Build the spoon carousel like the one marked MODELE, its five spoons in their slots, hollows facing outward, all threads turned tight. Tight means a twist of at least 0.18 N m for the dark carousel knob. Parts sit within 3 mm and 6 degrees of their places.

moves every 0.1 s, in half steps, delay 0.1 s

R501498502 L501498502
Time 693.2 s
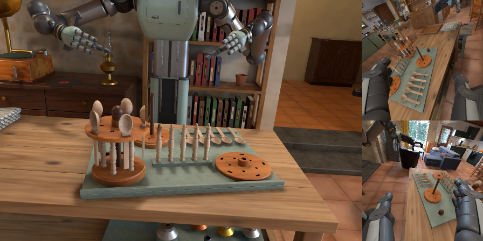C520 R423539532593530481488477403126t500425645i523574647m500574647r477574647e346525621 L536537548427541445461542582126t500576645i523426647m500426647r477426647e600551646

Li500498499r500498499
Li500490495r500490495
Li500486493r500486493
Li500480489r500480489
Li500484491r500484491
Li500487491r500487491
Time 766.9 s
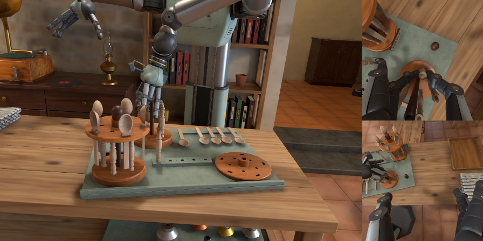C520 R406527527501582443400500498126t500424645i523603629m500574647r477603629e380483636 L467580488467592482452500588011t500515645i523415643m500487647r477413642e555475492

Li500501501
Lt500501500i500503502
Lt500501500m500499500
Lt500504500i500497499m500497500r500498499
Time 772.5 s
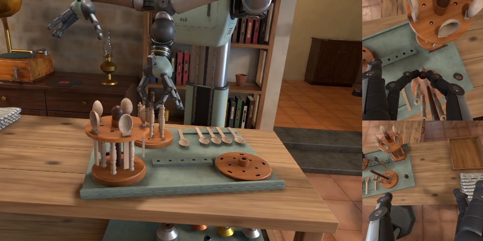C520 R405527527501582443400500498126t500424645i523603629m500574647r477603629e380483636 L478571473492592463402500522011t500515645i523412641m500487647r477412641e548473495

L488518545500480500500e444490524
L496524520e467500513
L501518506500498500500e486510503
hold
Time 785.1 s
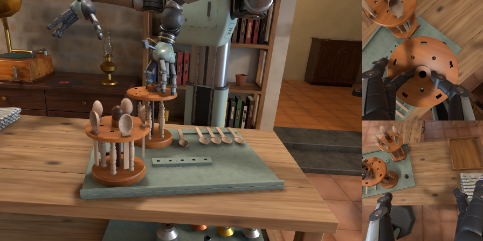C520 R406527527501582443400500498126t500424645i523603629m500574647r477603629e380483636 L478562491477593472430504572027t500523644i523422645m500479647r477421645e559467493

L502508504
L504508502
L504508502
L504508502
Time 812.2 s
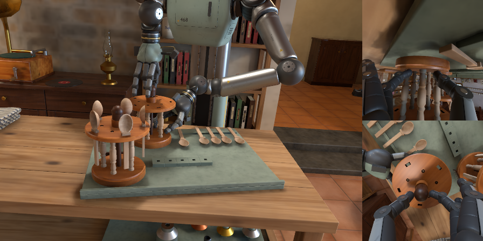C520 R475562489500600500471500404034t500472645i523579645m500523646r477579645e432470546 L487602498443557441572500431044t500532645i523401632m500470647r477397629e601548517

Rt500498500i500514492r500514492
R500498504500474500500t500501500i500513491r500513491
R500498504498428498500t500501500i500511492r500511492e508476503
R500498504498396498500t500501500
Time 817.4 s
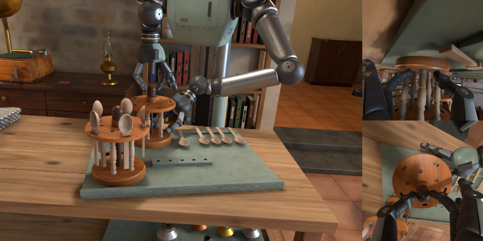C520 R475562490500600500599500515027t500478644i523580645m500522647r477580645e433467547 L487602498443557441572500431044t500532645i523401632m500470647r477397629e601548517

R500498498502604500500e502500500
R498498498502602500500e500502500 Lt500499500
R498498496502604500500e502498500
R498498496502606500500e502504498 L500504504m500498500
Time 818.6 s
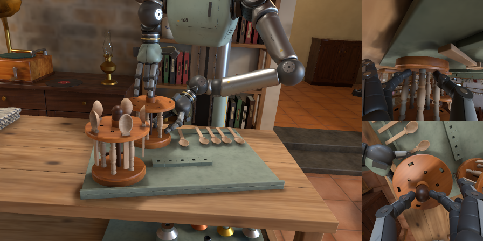C520 R475563489500600500479500402027t500476645i523577645m500520646r477577645e432470546 L487602498443557441572500431045t500531645i523401632m500469647r477397629e601548517

Lt500501500
R498498502500500500500 Lm500501500
hold
hold
hold
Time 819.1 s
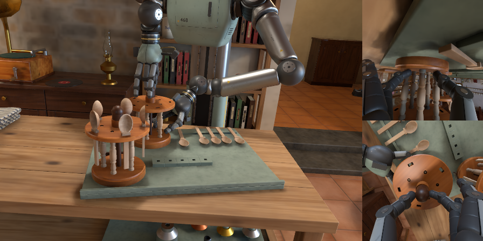C520 R475563489500600500478501402029t500475645i523577645m500522647r477577645e432470546 L487602498443557441572500431045t500532645i523401632m500469647r477397629e601548517

Rt500509498m500487496 Lm500501500
Rt500503499m500495499
Rt500499500m500501500
Lt500501501m500502500
Rt500499500m500501500 L500506504
Rt500499500
Rt500497500i500502499m500503500r500502499 L502506504
Rt500494500i500508496m500506500r500508496
Rt500495500i500516491m500506500r500516491 L502504504m500501499
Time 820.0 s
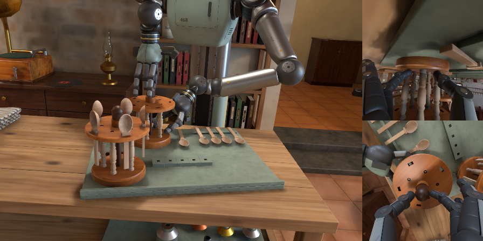C520 R474563489500600500478500402035t500472645i523579644m500524647r477579644e432470546 L487602499443557441572500431044t500532645i523401632m500470647r477397629e601548517

Rt500498500r500515492
R500498504500494500500i500516490r500516490
R500498504498456500500i500512492r500511492 Lt500500499m500499500
R498500504496412500500r500507494
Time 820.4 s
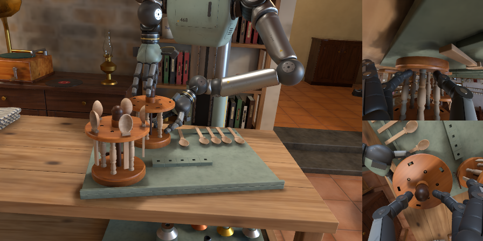C520 R475563489500600500493500400041t500470645i523599633m500529647r477599633e432469546 L487602498443557441572499431043t500532645i523401632m500471646r477397629e601548517

R498498504496390500500i500503497r500503497e510472503
R498498504496386500500i500501498r500504496 Lm500499501
R498498504496384500500i500502498r500504496
R499500506498386500500i500504496e519470504 L500506504
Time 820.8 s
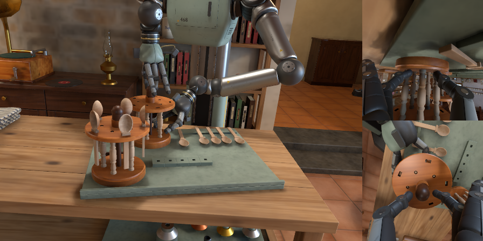C520 R474563489500600499570500429041t500470645i523599633m500529647r477598633e434463547 L487602498443557441572500431043t500532644i523401632m500471646r477397629e601548517

R498498504498386500500i500504496
R500498504498384500500 Lt500500501
R500498502498386500500i500504496r500506494e522472504 L502504504m500498501
R500500502498386500500i500504496
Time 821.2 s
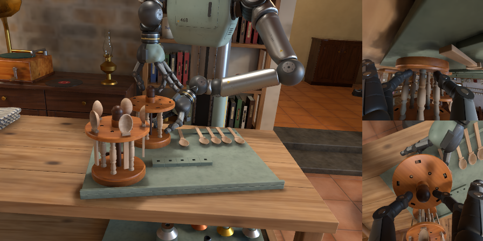C520 R474563490500600500600500497041t500470645i523599633m500529647r477598633e439456548 L487602499443557441572500431043t500532645i523401632m500471646r477397629e601548517

R498498504496386498500i500504496
R498498504496386498500r500504496e527470505 L500504504m500498500
R498498504498388500500 Lt500501500m500498500
R500498504498390500500
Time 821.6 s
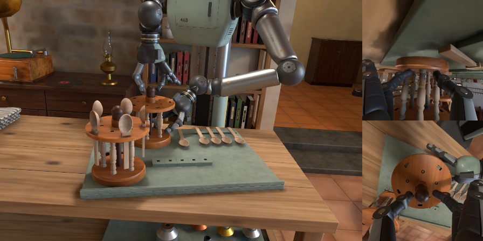C520 R474562490500600500559500581041t500470645i523599633m500529647r477599633e444449550 L487602499443557441572500431043t500531645i523401632m500471647r477397629e601548517

R500500502496390500500i500504496e510494501
R498500502496392498500e498504498 Lm500498500
R496500502498392498500r500504496e496506496
R496498502498392500500e502502498 L500506504m500497500
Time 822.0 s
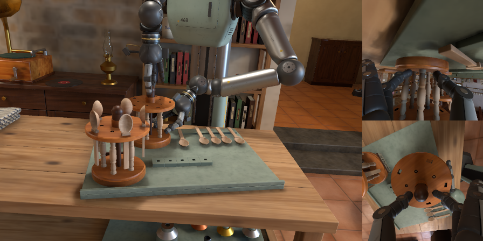C520 R474563490500600500479500598041t500470645i523598633m500529647r477598633e445448550 L487602498443557441572499431044t500531645i523401632m500470646r477397629e601548517

R500498502496392500500i500504496e504502498
R500498502496392500500e502502498 L500504504
R498498502498392500500r500504496e500504498 Lm500498501
R498500502498392500500e502504498
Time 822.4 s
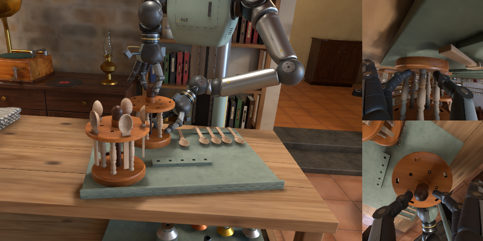C520 R474563490500600500414500551041t500470645i523598633m500529647r477598633e446448550 L487602498443557441572499431045t500532645i523401632m500469646r477397629e601548517

R500500502498412498500i500504496e502504498
R500498502498456498500
R498498502r500504496
hold
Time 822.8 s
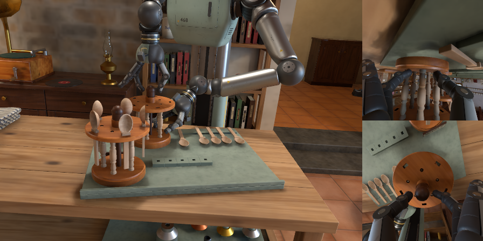C520 R474563489500600499401500513041t500470645i523598633m500529647r477598633e446448550 L487602499443557441572500431044t500532645i523401632m500470647r477397629e601548517

R498498502500500500500i500504496
hold
Rr500504496
L500506502
Ri500504496 L500508504
L500510504
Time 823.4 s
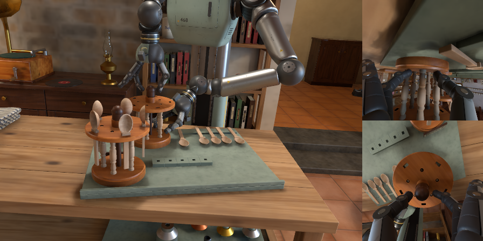C520 R474562489500600499401500513041t500470645i523597634m500529647r477597634e446448550 L487602499443557441572500431044t500532645i523401632m500470647r477397629e601548517

hold
Rr500504496
hold
Ri500504497
Rt500503500i500505495m500497500r500505495 Lm500499501
R498500500t500505500m500495500e498508496
R498500498t500505500m500495500e495512494 L500512502
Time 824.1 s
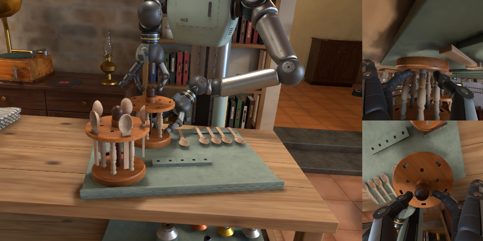C520 R474563489500600500401500513036t500473645i523598633m500526647r477597634e446449550 L487602499443557441572500431044t500532645i523401632m500470647r477397629e601548517

Rt500505500m500495500e498508496
Rt500505500m500495500
Rt500501500m500495500
Rm500495500
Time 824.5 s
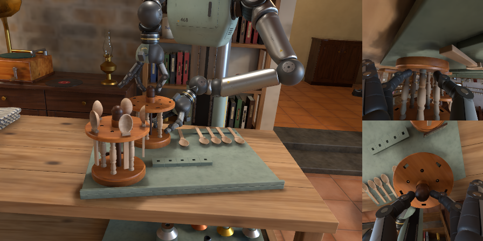C520 R474563489500600500401500513029t500475645i523598633m500521647r477598634e445449550 L487602499443557441572500431044t500532645i523401632m500470647r477397629e601548517

Rt500509497i500504497m500487496r500504497
Rt500520493i500501499m500473488r500501499 Lm500498500
Rt500529487i500497502m500462478r500497502
R500498500500518500500i500493505r500494505e487516495
R498498500500558500500t500528488i500494505m500462479r500494505 L502510504t500500501
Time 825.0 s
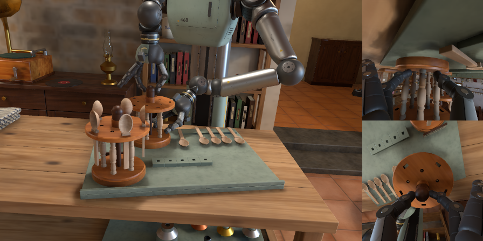C520 R474563489500600500402500518025t500477644i523596634m500520646r477596635e444451549 L487603498443557440572500431045t500532645i523401632m500470646r477397629e601548517

R496498500502588500500i500493505r500493505
R496496500502596500500i500493504 L500510504
R496496500502598500500 Lm500499501
R496498500502598500500i500494504r500496503
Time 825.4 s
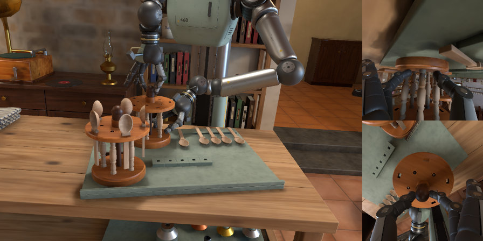C520 R474563489500600499429501571025t500477644i523589640m500520646r477590639e438457548 L487602498443557440572499431044t500531645i523401632m500469646r477397629e601548517

R496498500502596500500i500493504r500495503
R496496502502596502500 Lm500500501
R496496502502598502500i500496502m500461478r500499500
R496498500502598500500i500497501r500499500 Lt500501500
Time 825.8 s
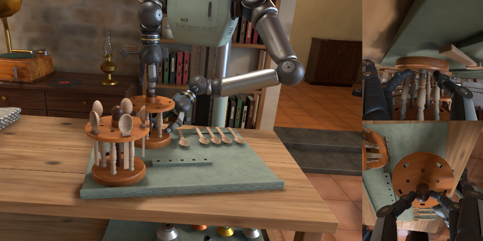C520 R474563489500600499495501600025t500478644i523582644m500520646r477585643e435463547 L487602498443557440572500431044t500531645i523401632m500470647r477397629e601548517

R496498502502596500500i500497501r500498501e494518497
R496496502502596500500r500496502
R496498502504596500500 Lm500499500
R496498502504596498500e496518496
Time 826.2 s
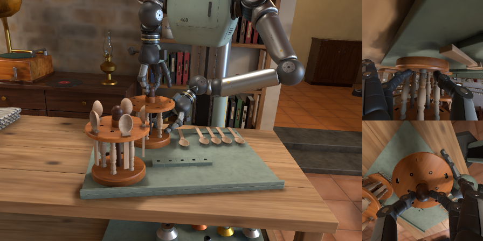C520 R474563489500600499570501571025t500478644i523579645m500520646r477582643e433468547 L487602499443557441572500430044t500532645i523401632m500470647r477397629e601548517

R496496502502596500500i500499500r500497501e502504498
R498498502502596500500e504496500
R498498502502586500500
R498496502502566498500r500498501e500500500 Lm500500499
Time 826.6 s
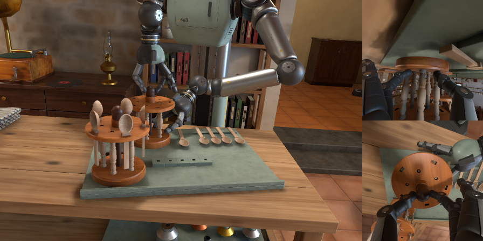C520 R474563489499600499600501509025t500478644i523577645m500520647r477579645e433468546 L487602498443557440572500431044t500532645i523401632m500470647r477397629e601548517

R498496502502552498500e504494500 Lm500500499
R498496502500546500500 Lm500501500
R498496502500544500500 Lm500500501
R498496502502544498500e500500500
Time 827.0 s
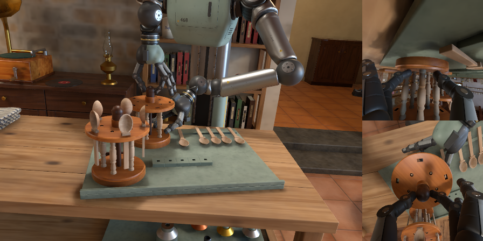C520 R474563489500600499596500472025t500478644i523577645m500521647r477578645e432469546 L487603498443557440572499431044t500532645i523401632m500470646r477397629e601548517

R498496502502546500500e508490499 L502512504m500500501
R500496502500546500500
R500496502500546500500
R498496502500544498500e502498500
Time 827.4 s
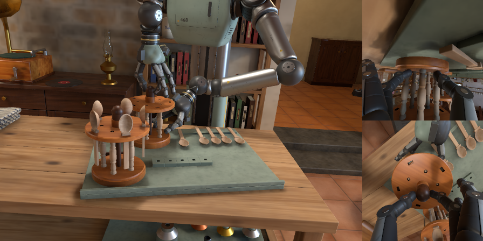C520 R474563489499600500580500440025t500478644i523577645m500521647r477578645e432469546 L487602498443557440572500431044t500532645i523401632m500470647r477397629e601548517

R498496502500544498500e502490502
R500496502500546500500
R498496500502546500500 L502510504
R498496500502544500500e500508498
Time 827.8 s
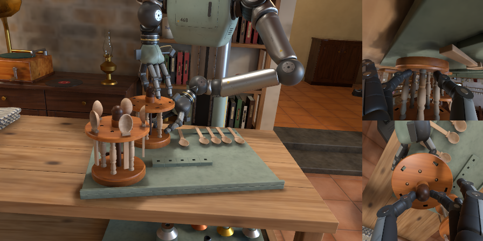C520 R474563489500600500558500419025t500478644i523577645m500520647r477578645e432469546 L487602498443557440572500431044t500532645i523401632m500470647r477397629e601548517

R500496502500540500500e500494502 L502512504
R500500502500484500500e502500500
Lt500499500
R500498502
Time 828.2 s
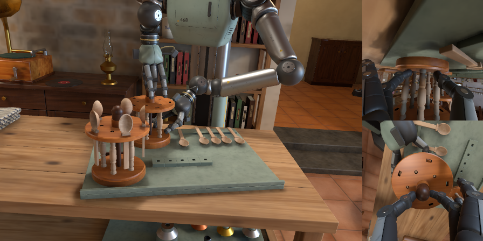C520 R474563489500600500553500415024t500478644i523577645m500520647r477578645e433469546 L487602498443557440572500431044t500532645i523401632m500470647r477397629e601548517

hold
hold
R500498502500508500500e502492502
R500498502500518500500e504488502
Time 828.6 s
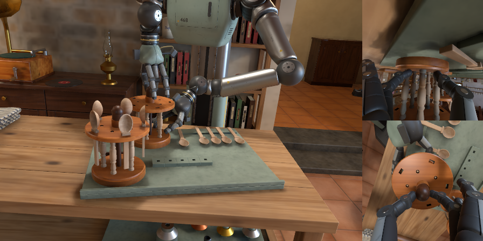C520 R474563489500600500550500413024t500478644i523577645m500520647r477578645e433468546 L487602498443557440572500431044t500532645i523401632m500470647r477397629e601548517

R500498502500520500500t500523490i500500501m500463479
R500498502500518500500t500519493i500499501m500468484r500499500
R500498502500512500500t500522491m500465481
Rt500524490i500499500m500461478
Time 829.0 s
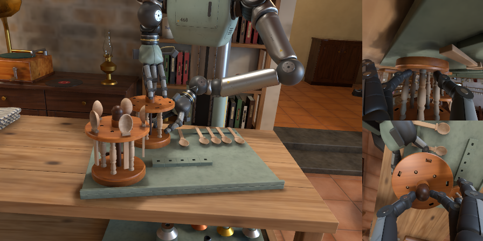C520 R474563489499600500540500409025t500478644i523577646m500520647r477576646e433468546 L487602498443557440572500431044t500532645i523401632m500470647r477397629e601548517

Rt500526489m500460477r500501500
hold
Rt500520492m500468484 L502510504
Rt500507498m500488496r500499500
Rt500499500m500500501
Rm500501500
Rt500499500
Rm500500499
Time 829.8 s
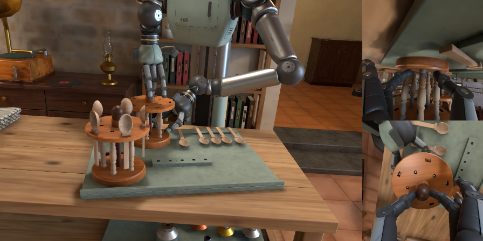C520 R474563489499600500540500408030t500475645i523577645m500523647r477576645e433468546 L487602498443557440572500431044t500532645i523401632m500470647r477397629e601548517

Rt500498499m500502499 Lm500499500
Rt500493499i500508496m500507499r500509496
Rt500490500i500514493m500509500r500517491
Rt500493500i500518490m500506500r500517491
Rt500497500i500516490r500515490
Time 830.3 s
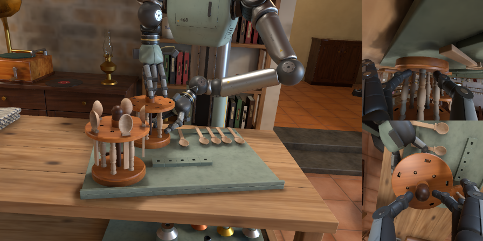C520 R474563489499600500540500408045t500468644i523591638m500530647r477593637e433468546 L487602498443557440572500431044t500531645i523401632m500470646r477397629e601548517

Ri500512491r500511492 Lt500499500
R498496502t500501500i500508493r500505496 L505508508
R498472502 L518498522
R494448505498498500500i500503497r500504496 L534484539
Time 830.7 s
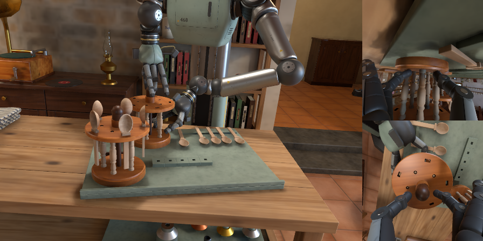C520 R474560489500600500540500408044t500468644i523601630m500530647r477599632e433467547 L489602501444558441572499431044t500531645i523401632m500469647r477397629e602548517

R476440518494488501500e475458527 L543464550
R455450535490476501500r500503497e452456541 L547454550500504498500t500498500i500497497m500502500
R430468545488466503500i500501500r500502498 L551464529494520479500t500495500m500505500
R418486548486462503500 L553478503486534461500e561416464
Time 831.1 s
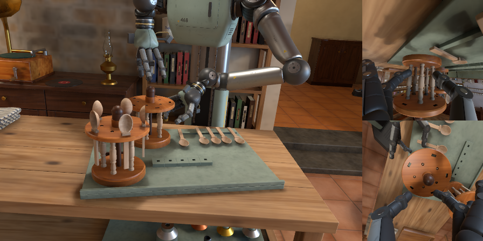C520 R465551495498600494555496416044t500468644i523603629m500530647r477599633e422458556 L499595508443560444567494426041t500530645i523401632m500471647r477397629e610544518

R422496544486464503500 L553490489486538457500t500496500m500505500e561402462
R434496539486468503500 L549496489488534459500e547410469
R437494538488468505500r500502498 L549498491488534461500t500493498i500498498m500510497r500503503e531414471
R438494540488468505500r500505496 L548498495488534461500t500499500i500496496m500501500r500500501e511418465
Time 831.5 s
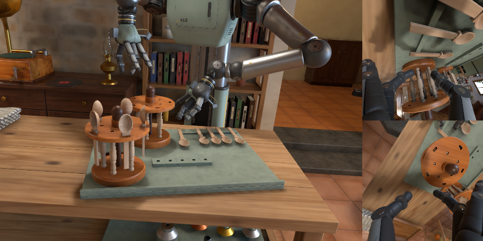C520 R447550504499598483577490437044t500468644i523603629m500530647r477597634e406456571 L510593506450573453535467412028t500524644i523402633m500479645r477398630e620524511

R438494540488470505500 L550500495488534461500t500495499i500497497m500508498r500502502e494424462
R434494541487470507500 L551500489488536461500t500502501m500497502r500499499e485428465
R422492546485464510500 L559500486489544455500i500496496
R415488551483460512500r500502498 L565500486491550451500i500493494m500496501
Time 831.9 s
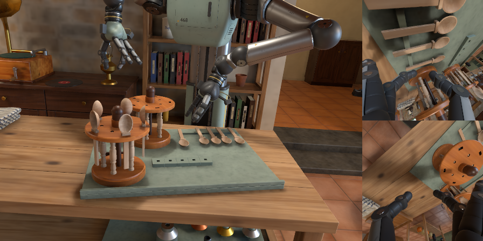C520 R434549512499597474589489456044t500468644i523603629m500530647r477601631e394457589 L520593505459581459501455411027t500524645i523402634m500479646r477399631e620509504

R411486555483458514500 L569498485491554451500
R413486553483460514500e457528617 L569498485493556450500i500496496e495452486
R420488548485464514500r500503498 L567498485497556454500e495452490
R432490541487466513500e473550597 L567498483500558456500
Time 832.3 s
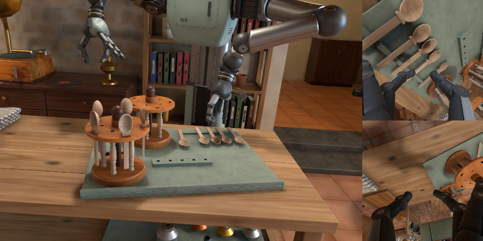C520 R415546523500593462599495487044t500468644i523603629m500530647r477601631e384463616 L535593503473591469449460424030t500525645i523399631m500477646r477399631e621499503

R447492531489474509500r500502498e483552574 L565500484502560458500i500496497
R462494522493482507500e491534551 L563498484504562457500i500496496
R483496512 L563500486506560459500
R496498504500498502500 L561504488506558461500i500497497
